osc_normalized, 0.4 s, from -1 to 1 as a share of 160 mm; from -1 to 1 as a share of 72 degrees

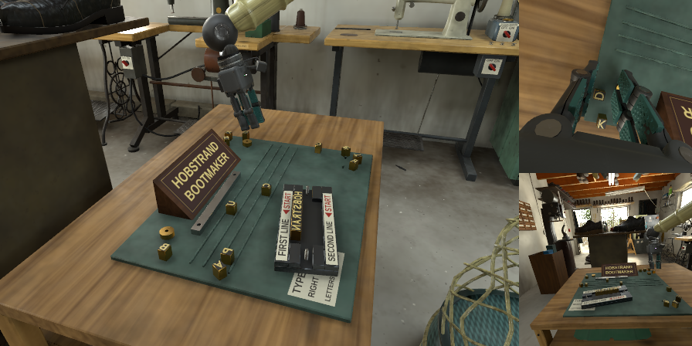R 832 -139 71, -34 3 -94, 10 99 0, 29. Base. Camera 585 729 432, 22 -84 -50, -97 -25 0

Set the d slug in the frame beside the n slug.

[0.012, -0.009, -0.128, 0.000, 0.000, 0.000, 0.48, 0.000, 0.000, 0.000]
